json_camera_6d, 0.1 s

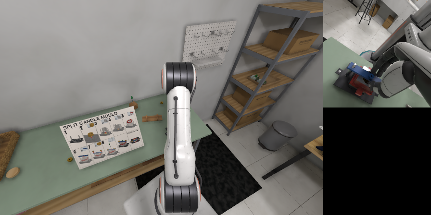R 119 89 923, 0 69 73, 41 67 -63, 22, tips 22 43 176, 34 86 178, 9 86 178, -15 61 79, -31 59 72. Base. Head -36 45. Camera 844, 0 -71 -70
{"arm": {"position": [0.119, 0.089, 0.923], "rotation": [0.914, -0.293, 0.280, 0.405, 0.666, -0.626], "gripper": 0.022, "thumb": [0.022, 0.043, 0.176], "index": [0.034, 0.086, 0.178], "middle": [0.009, 0.086, 0.178], "ring": [-0.015, 0.061, 0.079], "little": [-0.031, 0.059, 0.072]}, "base": [0.000, 0.000, 0.000], "head": [-0.630, 0.786]}

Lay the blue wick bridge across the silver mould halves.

{"arm": {"position": [0.111, 0.078, 0.893], "rotation": [0.914, -0.291, 0.282, 0.405, 0.661, -0.631], "gripper": 0.029, "thumb": [0.022, 0.039, 0.176], "index": [0.034, 0.092, 0.178], "middle": [0.009, 0.093, 0.178], "ring": [-0.015, 0.058, 0.083], "little": [-0.030, 0.057, 0.075]}, "base": [0.000, 0.000, 0.000], "head": [-0.629, 0.786]}
